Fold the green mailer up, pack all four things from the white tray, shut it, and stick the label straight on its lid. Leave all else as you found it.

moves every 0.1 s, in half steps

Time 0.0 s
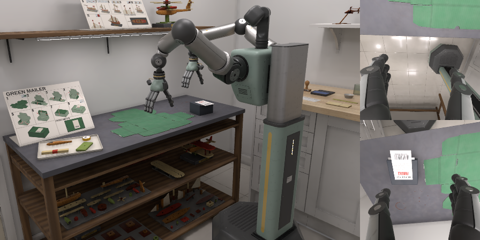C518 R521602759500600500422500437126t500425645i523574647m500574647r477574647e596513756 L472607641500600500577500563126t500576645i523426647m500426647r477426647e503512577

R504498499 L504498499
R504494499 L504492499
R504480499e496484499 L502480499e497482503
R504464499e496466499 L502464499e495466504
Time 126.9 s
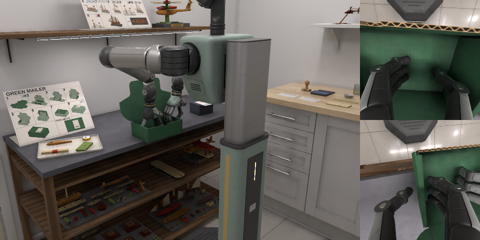C518 R489641686487598489424482438030t500475645i523523646m500523646r477523647e556537724 L457650660500600500423500436046t500532645i523471646m500469647r477469647e421540609

Li500498500
hold
Li500498500
Rt500503500i500497500m500497500r500496500 L503506497t500500501i500498500
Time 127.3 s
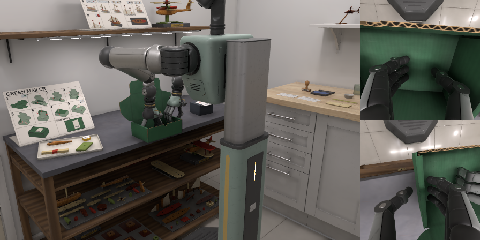C518 R489642686487598489424482438030t500475645i523523646m500523646r477523647e556537724 L457650660500600501423501436047t500533645i523469646m500469647r477469647e420540608

R500498500t500504500i500495500m500495500r500495500 L508496498
R500498500501500502500r500495500 L510482497
Rt500504500i500495500m500495500r500494500 L508466498t500499500i500500501
R503498497501498502500t500504500i500495500m500495500r500495500 L506450498i500501500
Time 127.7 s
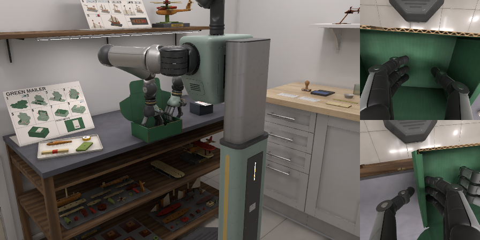C518 R489641686486598489424482438020t500479645i523517646m500518646r477517647e557537724 L458645660501600501423502436046t500533645i523468647m500469647r477469647e420538608

Rt500504500i500495500r500494500 L501440498500498500500i500501500e496460493
Rt500504500i500495500m500495500r500494500 L499430498e498452492
R500500500498500501500t500504500i500495500m500495500r500494500 L499422496e496450486
R502500499498498501500t500504500i500495500m500495500r500494499 L496424495
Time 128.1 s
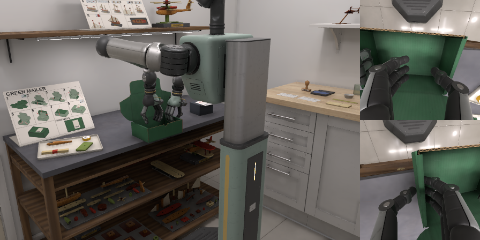C518 R489641686485598488424481437011t500484645i523512647m500512647r477511647e558537725 L458629660501600502424502435046t500533645i523469647m500469647r477469647e419528605

Rt500504500i500495500m500495500r500499499 L494436493
Rt500502500i500495500m500495500 L488452480
R500498500499500502500t500499500i500499500m500495500r500501500 L476468457
Rt500503499i500498499m500499499r500497500 L463480431e473468433
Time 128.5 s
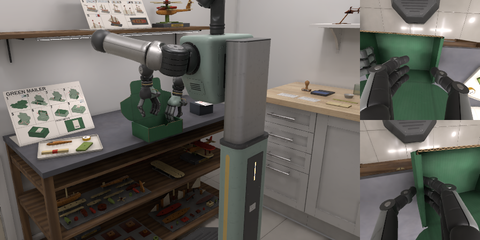C518 R489641686484598487425480437008t500484645i523509647m500509647r477511646e559537725 L454620654501600501424502435046t500533645i523469647m500469647r477469647e416522598

Rt500507497i500497498m500498498r500496499 L450486408e472464412
R501500498t500510496i500496498m500497498r500494498 L457492418e474480418
L480498458
Rt500508497
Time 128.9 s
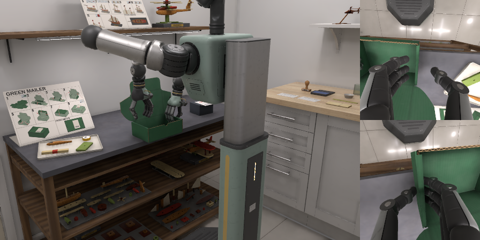C518 R489641686484598487425480437006t500486644i523509646m500509646r477509646e559537725 L447618640502600502424502435046t500533645i523469647m500469647r477469647e411517583

hold
L502498501
hold
hold
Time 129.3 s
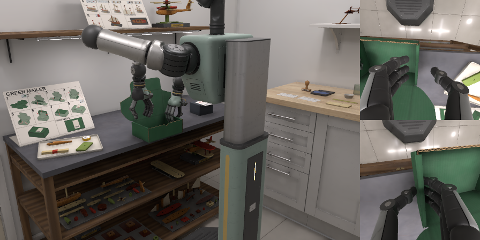C518 R489641686484598487425480437006t500486644i523509646m500509646r477509646e559537725 L447618641501600501424502435046t500533645i523469647m500469647r477469647e411517583

R503496497
R503496497 L499498498
hold
hold
hold
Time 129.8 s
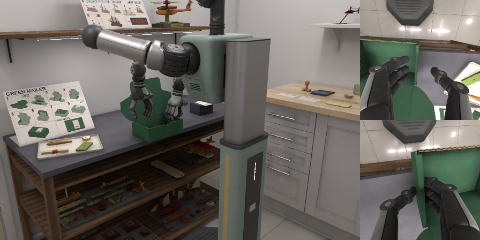C518 R489641686484598487425480437006t500486644i523509646m500509646r477509646e559537725 L447618641501600501424502435046t500533645i523469647m500469647r477469647e411517583

R479498522500498500500
R458498545500496500500
R454498552
R458498545500498500500
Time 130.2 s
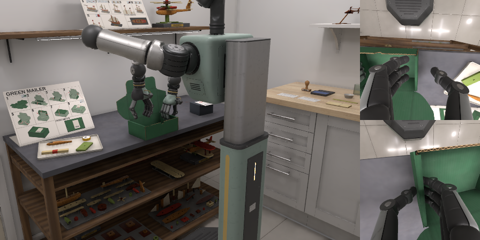C518 R481641695485598486426480435006t500486644i523509646m500509646r477509646e556537724 L447618641501600501424502435046t500533645i523469647m500469647r477469647e411517583

R465498539 L499500496
R472498533 L488500495t500501500i500499500m500498500r500499500
R480498524e482496496 L458504489t500505500i500495500m500495500r500495500
R487498514501498502500t500506498i500498499m500497499r500497499e486492495 L422508482t500508500i500492500m500492500r500492500
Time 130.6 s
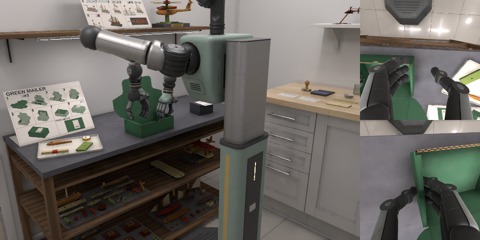C518 R475641702485598486427479435006t500486644i523509646m500509646r477509646e552537723 L440619639501600501424502435050t500534645i523467647m500467647r477467647e410517580

R493496506t500502500i500499500m500499500r500499500e493498498 L387512473500498500500t500511500i500489500m500489500r500489500
R498494501t500499500i500501500m500501500r500501500 L365514462t500513500i500488500m500488500r500488500
R500492500 L359514455499498502500t500513500i500488500m500488500r500488500
R501490498t500499500i500501500m500501500r500501500 L362512451t500513500i500488500m500488500r500488500
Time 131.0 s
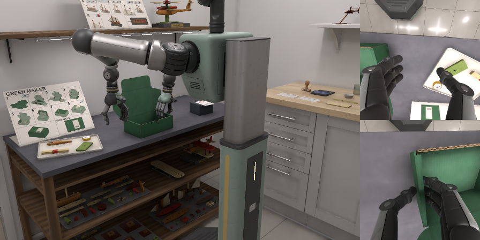C518 R474640703484598486427479434009t500484645i523510647m500510647r477511647e551536723 L411622631502600500425502434076t500547645i523454647m500453647r477453647e407520565

R502480499t500499500i500501500m500501500r500501500 L376504449501498502500t500513500i500488500m500488500r500488500
R504472499t500497500i500503500m500503500r500503500 L392498446501498502500t500513500i500488500m500488500r500488500e502504460
R506448500t500492500i500509500m500509500r500508500e506472500 L399494442499498504500t500514500i500488500m500488500r500488500e504500468
R509428504t500490500i500512500m500512500r500511500 L403490441499498502500t500512500i500488500m500488500r500488500e501502475
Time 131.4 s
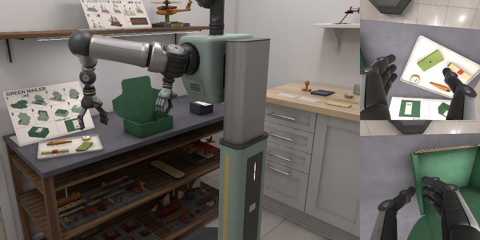C518 R475631703484598486427479434018t500480645i523515647m500515647r477515647e553532723 L387622619501600501426501433105t500562646i523439647m500439647r477439647e407521554

R509434504t500488500i500514500m500514500r500513500 L402488438499498502500t500512500i500489500m500489500r500489500e501500481
R516458504t500499500i500502500m500501500r500501500 L408488436499498502500t500511500i500492500m500492500r500489500
R529476507501498502500t500499500i500501500m500501500r500501500 L430488449499498502500t500507500i500492500m500493500
R546486508503494503500t500498500i500503500m500502500r500503500 L452490461t500505499
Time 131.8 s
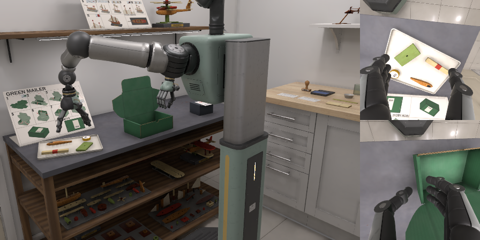C518 R479623704483598487428479433029t500474645i523521647m500522647r477521647e559526724 L368620606501600500427501432126t500573646i523427647m500428647r477426647e408522549

R567492509504490507500t500493500i500508500m500508500r500508500 L478492481t500503499
R585492508505486509500t500491500i500509500m500509500r500509500 L496494495m500499500
R602492508505484511500t500494500
R616494506506482513500t500498500e638506498
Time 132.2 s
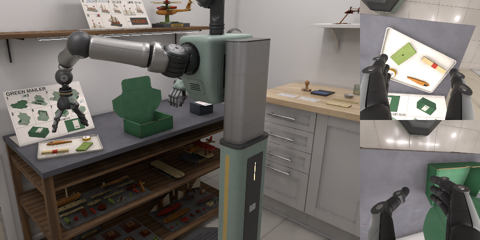C518 R498622706477597488438476425045t500467645i523530647m500530647r477530647e579527726 L367620605500600500427500432126t500576645i523425647m500426647r477426647e408522548

R630496506508480514500e659514482
R637496508509478516500e671528459
R637498508508478514500e674536440
R631500508508480514500
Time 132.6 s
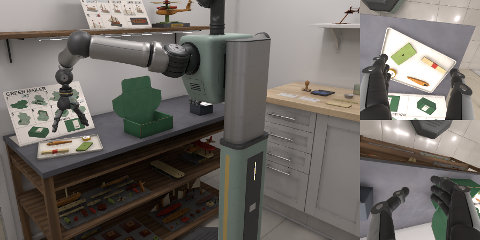C518 R527621707467594490454475415046t500467645i523531647m500531647r477531647e618532717 L367620605500600500427500432126t500576645i523425647m500426647r477426647e408522549

R611500505506482513500
R561500502
R517500502
R498500501
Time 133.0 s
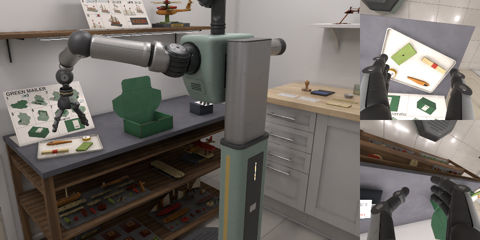C518 R538621708463592489461474412046t500467645i523531647m500531647r477531647e636540705 L367620605500600500427500432126t500576645i523425647m500426647r477426647e408522549

hold
hold
hold
R504498499 L506496498
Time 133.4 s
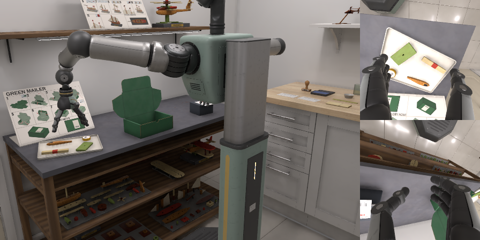C518 R538621708464593489460474412046t500467645i523531647m500531647r477531647e636540705 L367620605500600500427500432126t500576645i523425647m500426647r477426647e407522549

hold
L502498499
hold
hold
hold
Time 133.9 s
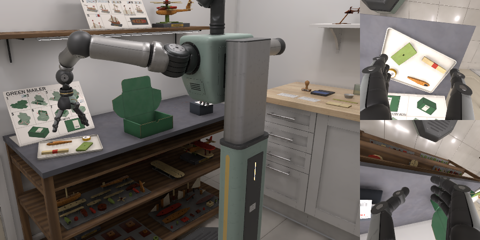C518 R538621708464593489460474412046t500467645i523531647m500531647r477531647e636540705 L367620605500600500427500432126t500576645i523425647m500426647r477426647e408522549

B505500498
B516500495
B525500492
B526499492
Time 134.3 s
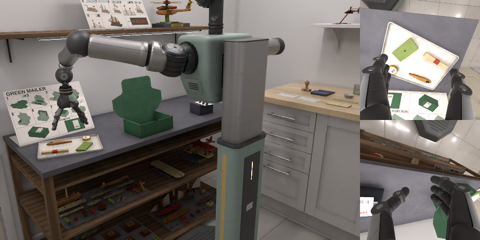C518 R536621712463593490459475412046t500467645i523531647m500531647r477531647e633540708 L364619611500600500426500433126t500576645i523425647m500426647r477426647e403522555

B517499494
L505496495
hold
hold
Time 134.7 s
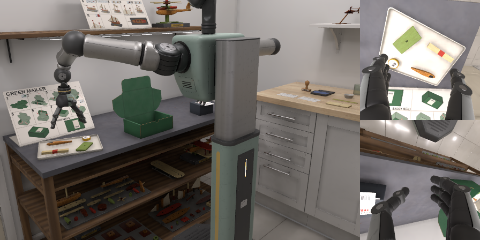C518 R534621716464593490458474413046t500467645i523531647m500531647r477531647e633540710 L361620617500600500425500434126t500576645i523425647m500426647r477426647e400522559

R501498498
hold
hold
hold
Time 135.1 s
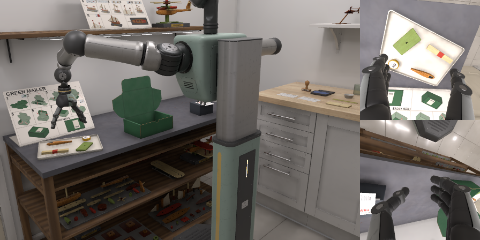C518 R534621716464593490458474413046t500467645i523531647m500531647r477531647e632540711 L361620617500600500425500434126t500576645i523425647m500426647r477426647e400522560

hold
hold
hold
L489506507500524500500t500496501i500504500m500504500r500504500
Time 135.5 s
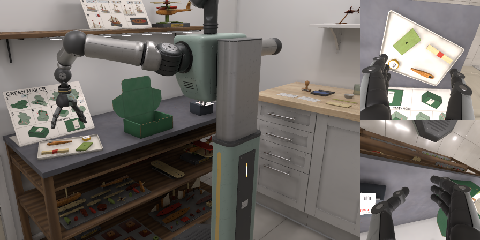C518 R535621715463593490458474413046t500467645i523531647m500531647r477531647e632540710 L361619616500600500425500434126t500576645i523425647m500426647r477426647e400522559

L476512513500548500500t500492501i500508500m500507500r500507500e495514528
L473514514500558500500t500489500i500510499m500510499r500510499e495516535
L475512513500560500500t500489499i500510499m500510499r500510499e495520535
L475510513500564500500t500491499i500510499m500510499r500510499
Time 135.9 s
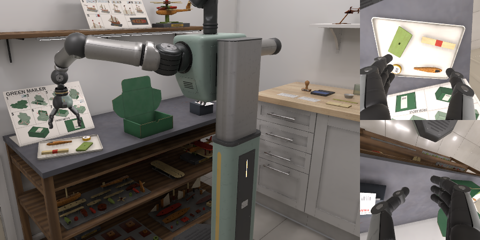C518 R535621716464593490458474413046t500467645i523531647m500531647r477531647e632540711 L355622620500600500405500469112t500566646i523436647m500436647r477437647e399525566

L476512511500566500500t500493500i500510500m500510500r500510500
L475512513501566502500t500494500i500511500m500511500r500511500e499512535
L475512513501566502500t500494500i500511500m500512500r500511500e499520535
L475514513500568500500t500493499i500512500m500512500r500512500e500520539
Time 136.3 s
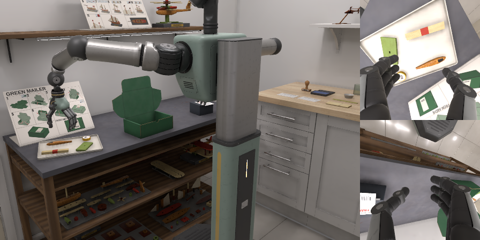C518 R535621716464593490458474413046t500467645i523531647m500531647r477531647e632540710 L349626623500600500402500518092t500558645i523449647m500449646r477449647e399528573

L475512513500568500500t500492499i500505500m500505500r500505500e501520543
L475512513500568500500t500492499i500505500m500505500r500505500e502522547
L475512513501566502500t500491500i500504500m500504500r500504500e507526550
L475512513501564502500t500491500e510526551
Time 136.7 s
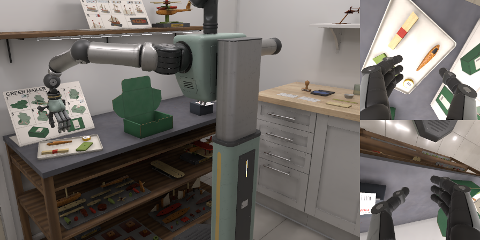C518 R535621716463593490458474413046t500467645i523531647m500531647r477531647e632540710 L343629626500600500423500564076t500550645i523456646m500456646r477456647e399532583

L476514511500562500500t500499500e509528558
L476512511500560500500e515532562
L478512510501552502500t500499500e516536560
Re497498503 L488506508501532502500t500500501e513522540
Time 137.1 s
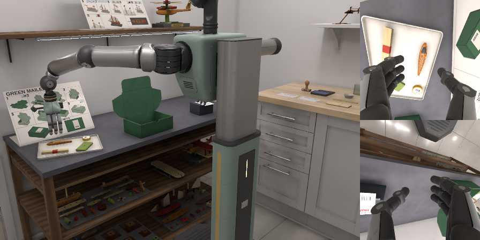C518 R535621716463593490458474413046t500467645i523531647m500531647r477531647e632539710 L337632629500600501458500591072t500548645i523458647m500458646r477458647e402538595

Lt500496500i500502500m500502500r500502500
Lt500499500i500501500m500501500r500501500
L503496495t500500499
L503500495500500500500t500497500i500502500m500502500r500502500
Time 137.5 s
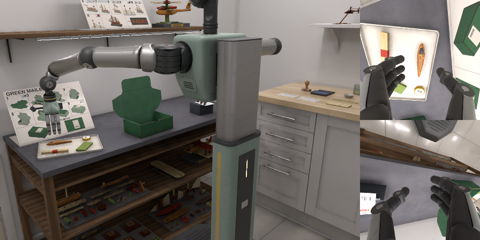C518 R535621716463593490458474413046t500467645i523531647m500531647r477531647e632540710 L337632629500600500463500593069t500546645i523459647m500459646r477459647e402539596

Lt500499500i500499500m500499500r500499500
Lt500498500i500501500m500501500r500501500
Lt500498500i500499500m500499500r500499500
hold
hold
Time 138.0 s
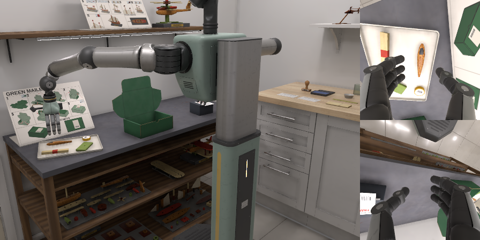C518 R535621716463593490458474413046t500467645i523531647m500531647r477531647e632540710 L337632629500600500463500593067t500544645i523459647m500459646r477459647e402539596

L501500498
hold
hold
hold
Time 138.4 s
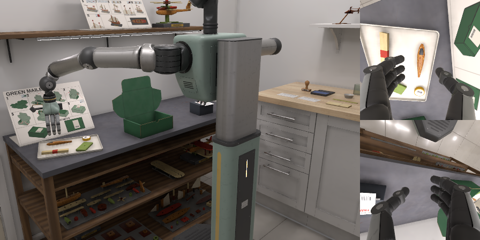C518 R535621716463593490458474413046t500467645i523531647m500531647r477531647e632540710 L337632629500600500463500593067t500543645i523459647m500459646r477459647e403539596

L504508499500502500500t500496500i500504500m500504500r500504500
L502520499500506500500t500493500i500507500m500507500r500507500
L500528500500506500500t500490500i500510500m500510500r500510500
L502528499500504500500t500488500i500511500m500511500r500511500
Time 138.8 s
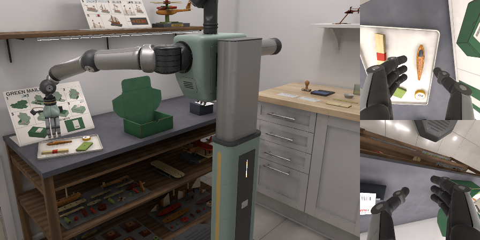C518 R535621716463593490458474413046t500467645i523531647m500531647r477531647e632540710 L336637630500600500466500594053t500537645i523466647m500466647r477466647e404543599

L502528499501504502500t500492500i500506500m500506500r500506500
L503530497t500496500i500502500m500502500r500502500
L503532497i500501500m500501500r500501500
L503532497t500497500i500504500m500504500r500504500
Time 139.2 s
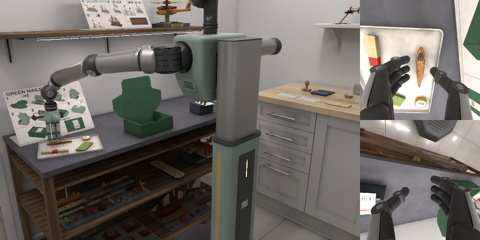C518 R535621716463593490458474413046t500467645i523531647m500531647r477531647e632540710 L336644630500600500467500595043t500531645i523470647m500471647r477471647e404548600

L502528499500500500500i500501500m500501500r500501500
L503522497t500494498i500503499m500503499r500503499
L504516499t500498500i500502500m500502500r500502500
L503510497t500498500m500501500
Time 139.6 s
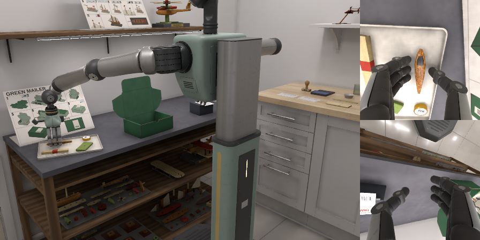C518 R535621716463593490458474413046t500467645i523531647m500531647r477531647e632540710 L336649630500600500467500594036t500527644i523474646m500474646r477474646e406553602

L503504497t500495499i500503500m500503500r500503500
Lt500500501i500500501m500499500r500500501
Lt500496500i500502500m500502500r500502500
Lt500500501r500501500
Lt500496500i500505500m500504500r500505500
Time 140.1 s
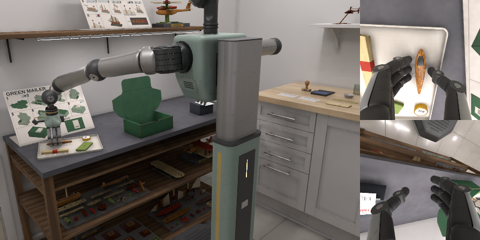C518 R535621716463593490458474413046t500467645i523531647m500531647r477531647e632540710 L336649630500600500467500594032t500525645i523475647m500475646r477475646e406554603

Lt500495500m500504500
Li500505500m500504500
Lt500495500i500505500m500504500r500505500
Lt500495500i500505500m500504500
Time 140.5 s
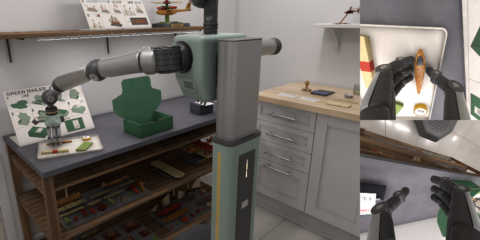C518 R535621716463593490458474413046t500467645i523531647m500531647r477531647e632540710 L336649630500600500467500595024t500521645i523480647m500479646r477479646e406554602

Li500505500m500504500r500504500
Lt500498500i500505500m500504500r500504500
Lt500501500i500501500m500499500r500504500
Li500499500r500505500
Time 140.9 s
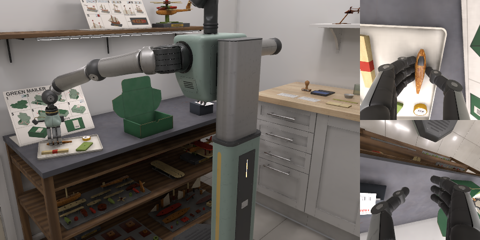C518 R535621716463593490458474413046t500467645i523531647m500531647r477531647e632540710 L336649630500600500467500595021t500520645i523483647m500482647r477483647e406554602

Lt500496499i500502500m500501500r500501500
Lt500492498i500504499m500504499r500501499
Lt500488496i500506498m500506498r500502498
Lr500503499
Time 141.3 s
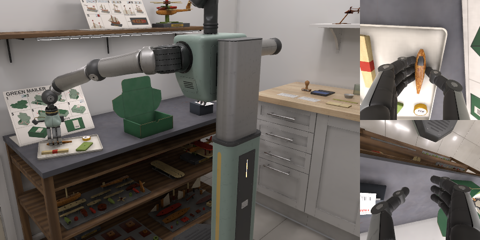C518 R535621716463593490458474413046t500467645i523531647m500531647r477531647e632540710 L336649630500600500467500594019t500519645i523483647m500482646r477483646e406554602

Li500506498r500504499
Lt500491497m500505499r500505499
hold
hold
L503486495
